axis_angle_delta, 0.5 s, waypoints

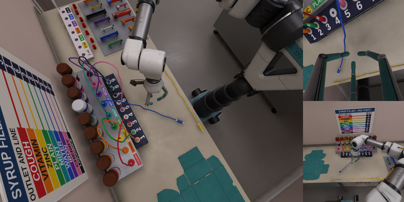R 480 -162 93, 0 16 -99, -84 -54 -8, 32, tips 0 -22 199, 19 11 200, -20 11 199. Base. Camera 624 -16 784, -18 -20 -96, -88 48 7

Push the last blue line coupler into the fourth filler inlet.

position: -0.6 4.3 -1.4; rotation: 0.20 0.12 0.97 41.2; gripper: 3.3; index: 0.0 0.0 0.0; middle: -0.1 0.1 0.0
base: 0.0 0.0 0.0
